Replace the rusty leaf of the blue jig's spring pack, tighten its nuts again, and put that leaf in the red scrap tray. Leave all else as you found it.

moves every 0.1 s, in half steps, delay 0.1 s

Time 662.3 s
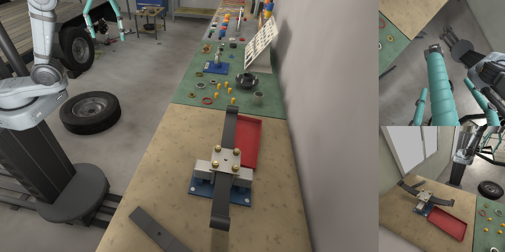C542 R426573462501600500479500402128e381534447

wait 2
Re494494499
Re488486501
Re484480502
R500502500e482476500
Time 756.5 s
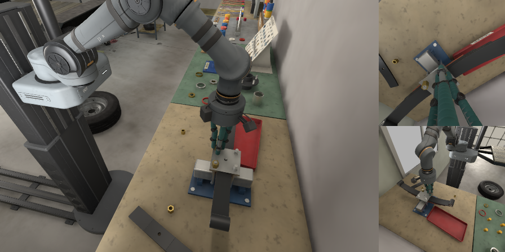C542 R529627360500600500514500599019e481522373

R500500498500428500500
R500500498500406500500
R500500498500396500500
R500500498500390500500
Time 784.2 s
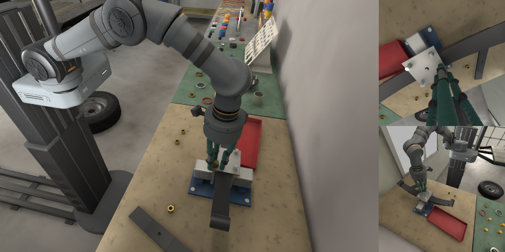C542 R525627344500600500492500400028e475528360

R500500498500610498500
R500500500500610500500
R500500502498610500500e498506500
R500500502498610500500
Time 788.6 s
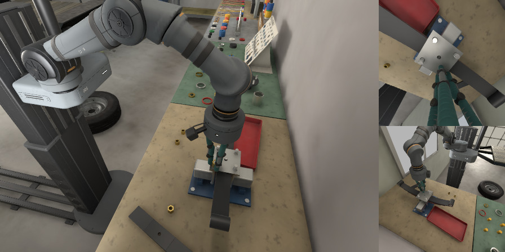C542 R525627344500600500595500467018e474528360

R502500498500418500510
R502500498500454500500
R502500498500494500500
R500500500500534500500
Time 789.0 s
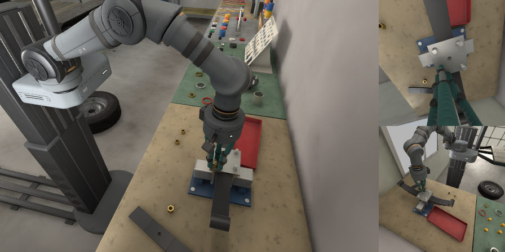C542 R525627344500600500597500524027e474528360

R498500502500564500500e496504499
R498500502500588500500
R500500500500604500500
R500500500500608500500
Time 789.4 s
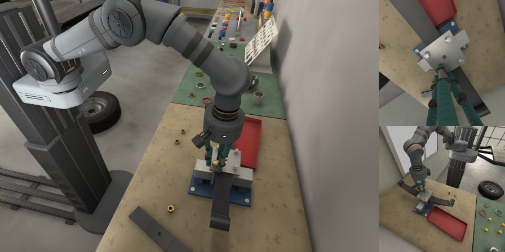C542 R525627344500600500598500481028e474529360

R500500500498610500500
R500500500498610500500
R500500500500610500500
R500500500500610498500e497502497
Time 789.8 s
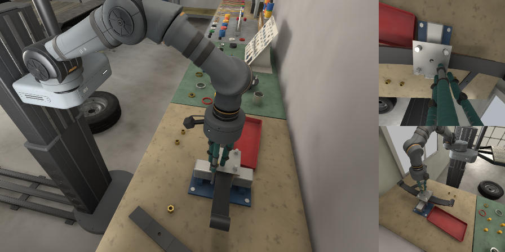C542 R525627344500600500553500415028e475528361

R500500500498610498500
R500500500500610500500
R500500500500610500500
R500500500500610500500
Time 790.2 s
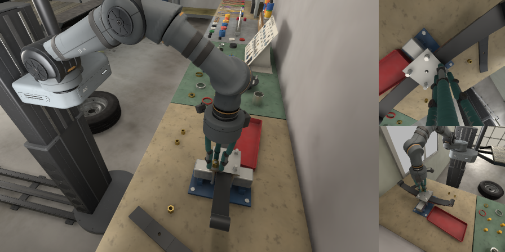C542 R525627344500600500472500404028e475528360

R500500502498610500500
R500500500498610500500e498504500
R500500500500610498500
R500500498500610498500
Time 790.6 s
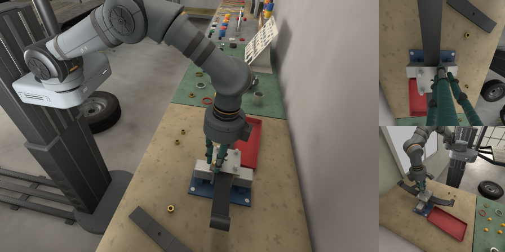C542 R525627344499600500410500457028e475528361

R500498500500610500500
R500500502498610500500
R500500502498610500500
R500500500500610500500
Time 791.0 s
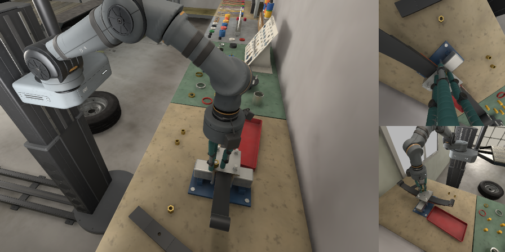C542 R525627344500600500407500538028e475527361

R500500498500610500500
R500500500498610500500
R500500500498606500500e498502500
R500500502498594500500
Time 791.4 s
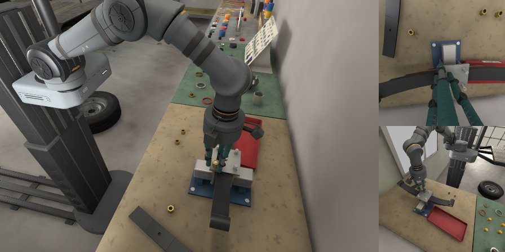C542 R525627344500600500476500597028e475526361

R500500500500578500486
R500500500500548500500
R500500500500522500500
R500500500
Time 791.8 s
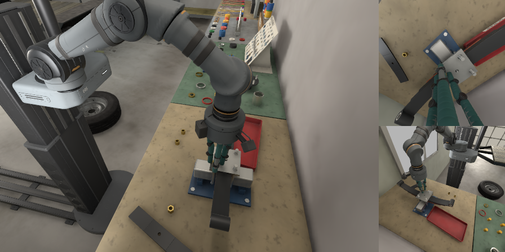C542 R525627344500600500523500597025e475526361

hold
hold
hold
hold
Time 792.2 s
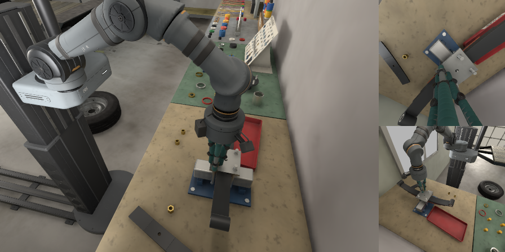C542 R525627344500600500525500597019e475526361

R502500500500464500500
R502500500500428500500
R502500498500406500500
R502500498500394500500
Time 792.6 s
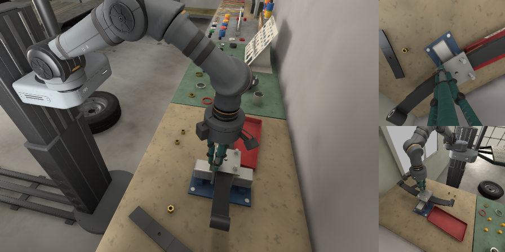C542 R525627344500600500499500600019e475526361

R502500498500390500500
R502500498502390500500
R502500498502388500500
R502500498502388500500e493506495
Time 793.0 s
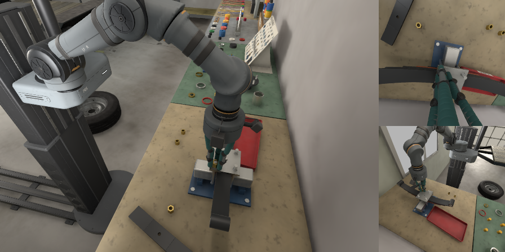C542 R525627344500600500427500569018e475527361

R502500498500388500500
R502500498500390500500
R502500498502390500500
R502500498502388500500
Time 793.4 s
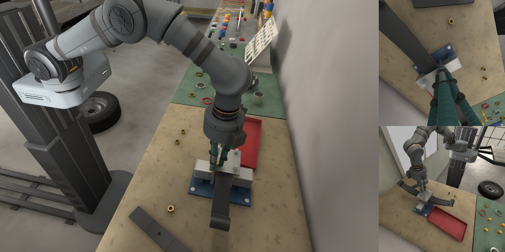C542 R525626344500600500400500492018e475527361

R502500498502388500500
R502500498500388500500
R502500498500390500500
R502500498502390500500e493506495
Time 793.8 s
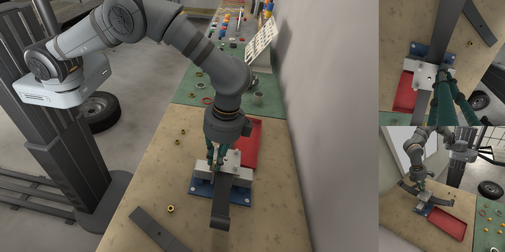C542 R525626344500600500448500414018e475527361

R502500498502390500500
R502500498500388500500
R502500498500388500500
R502500498500390500500
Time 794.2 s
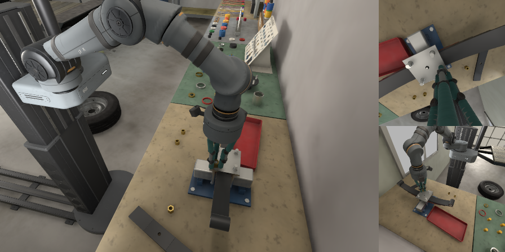C542 R525626344500600500529500404018e474528360

R502500498500390500500
R502500498500388500500
R502500498500388500500
R502500498500390500500
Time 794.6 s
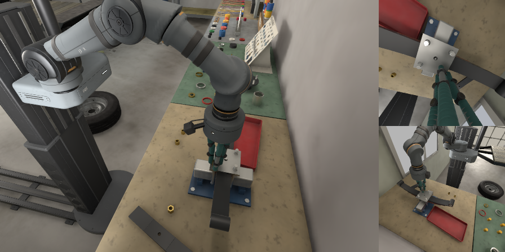C542 R525626344500600500590500457018e474528361

R502500498500400500500e495508497
R502500498500416500510
R502500498500454500500
R502500498500494500500
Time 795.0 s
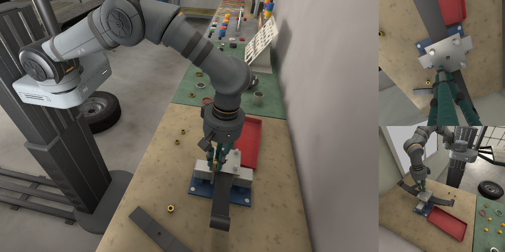C542 R525626344500600500598500519019e474529360

R500500502500534500500
R498500502500564500500
R498500500500588500500
R500500500500604500500
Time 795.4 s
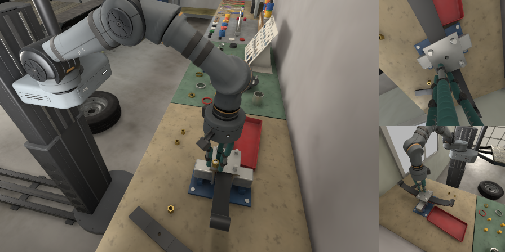C542 R525626344500600500600500500029e474528360

R500500500500608500500
R500500500498608500500
R500500500498610500500
R500500500500610500500e498500498
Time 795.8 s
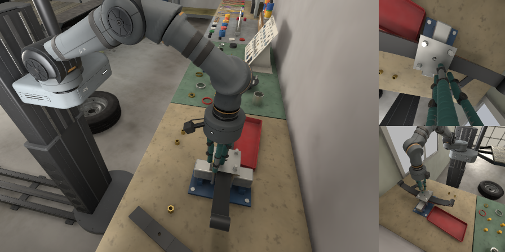C542 R525626344500600500561500421028e475528361

R500500500500610500500
R500500500500610500500
R500500502498610500500
R500500500498610500500e498500500
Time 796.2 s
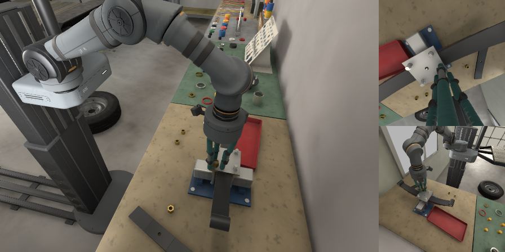C542 R525626344500600500493500400028e475528360

R500500500498610498500
R500500498500610498500
R500500500500610500500
R500500500500610500500
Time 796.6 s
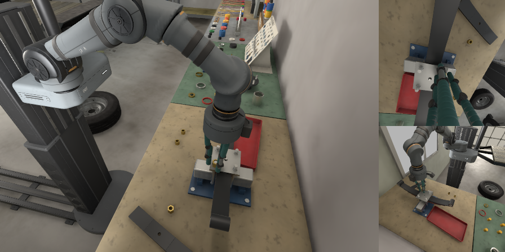C542 R525626344500600500421500439028e475527361

R500500502498610500500e498498502
R500500500498610500500
R500500500498610500500
R500500500500610500500
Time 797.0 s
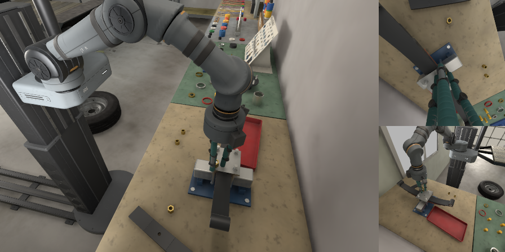C542 R525626344500600500402500518028e475527361

R500500502500608498500e495502497
R500500500498610498500
R498498498498610500500
R500500500500606500500
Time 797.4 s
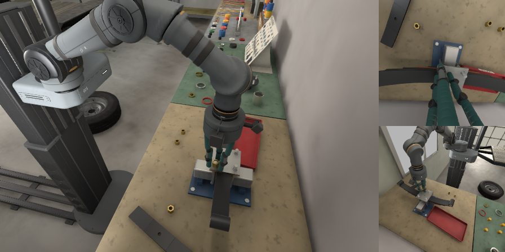C542 R525626344500600500456500590028e475527361

R502502502500596500500
R502500500500578500486
R500498500498548500500
R498500500498522500500
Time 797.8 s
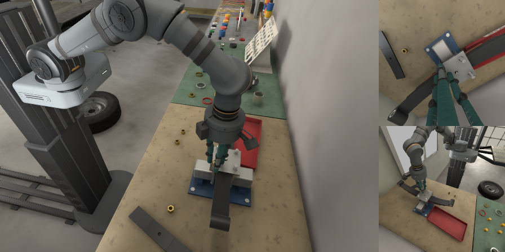C542 R525626344500600500516500599028e475526361

hold
hold
R502500498502464500500
R502500498502426500500
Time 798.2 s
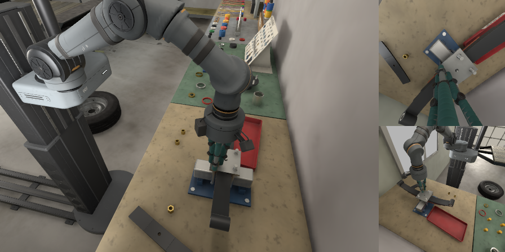C542 R525626344500600500525500597019e475526361

R502500498500406500500
R502500500500396500500
R502500500500390500500
R502500498500390500500
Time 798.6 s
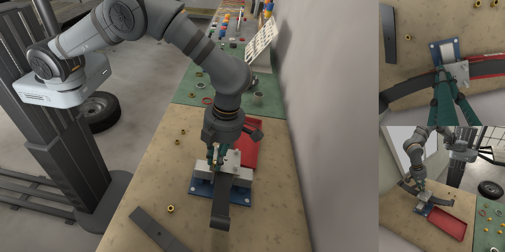C542 R525626344500600500461500592019e475526361

R502500498502390500500e495506495
R502500498502390500500
R502500498502390500500
R502500500500390500500
